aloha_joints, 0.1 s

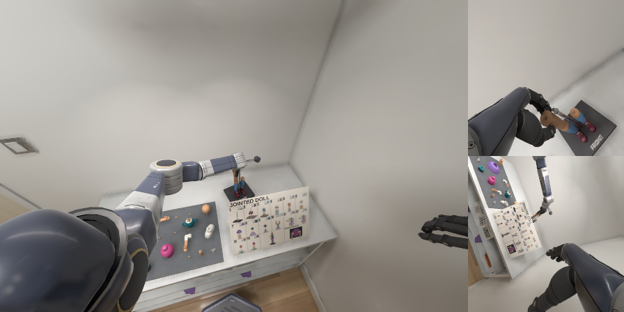R joints 91 65 -45 114 98 -101 -49, 359 -363 554, 30 -17 -94, 51 86 0, 96, tips 15 -12 123, 21 106 124, 4 106 125, -13 107 122, -28 104 102. L joints 23 65 -96 46 35 -55 81, 673 238 228, 1 0 -100, -83 -56 -1, 24, tips 15 -26 124, 24 -66 125, 7 -65 126, -10 -43 56, -22 -42 51. Torso joints 782. Base. Camera 112 29 909, 69 27 -68, 36 -93 0
[0.401, 1.138, -1.675, 0.807, 0.616, -0.968, 1.407, 0.25, 0.015, -0.026, 0.124, 0.024, -0.066, 0.125, 0.007, -0.065, 0.126, -0.010, -0.043, 0.056, -0.022, -0.042, 0.051, 1.593, 1.141, -0.780, 1.987, 1.708, -1.757, -0.859, 1.00, 0.015, -0.012, 0.123, 0.021, 0.106, 0.124, 0.004, 0.106, 0.125, -0.013, 0.107, 0.122, -0.028, 0.104, 0.102, 0.782, 0.000, 0.000, 0.000]

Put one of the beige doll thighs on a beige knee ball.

[0.388, 1.125, -1.673, 0.780, 0.610, -0.953, 1.407, 0.10, 0.016, -0.043, 0.120, 0.022, -0.057, 0.123, 0.007, -0.056, 0.123, -0.011, -0.043, 0.056, -0.021, -0.041, 0.051, 1.593, 1.141, -0.780, 1.987, 1.708, -1.757, -0.860, 1.00, 0.015, -0.012, 0.123, 0.021, 0.106, 0.124, 0.004, 0.106, 0.125, -0.013, 0.107, 0.122, -0.028, 0.104, 0.102, 0.782, 0.000, 0.000, 0.000]
